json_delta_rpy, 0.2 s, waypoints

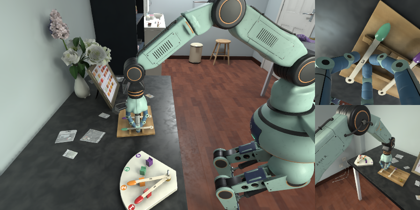R 552 178 768, 0 0 -100, 34 -94 0, 14, tips 0 -23 147, 10 6 146, -9 5 146. Base. Camera 348 760 1256, 17 -83 -53, -98 -21 1

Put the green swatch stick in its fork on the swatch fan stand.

{"arm": {"position": {"x": 0.0, "y": 0.0, "z": 0.1}, "grip": 0.08, "thumb": {"thumb_x": 0.0, "thumb_y": 1.9, "thumb_z": 1.0}, "index": {"index_x": -2.0, "index_y": -1.0, "index_z": 0.0}, "middle": {"middle_x": 0.9, "middle_y": -1.1, "middle_z": 0.0}}, "base": {"forward": -0.2, "left": 0.0, "turn_left": 0.0}}
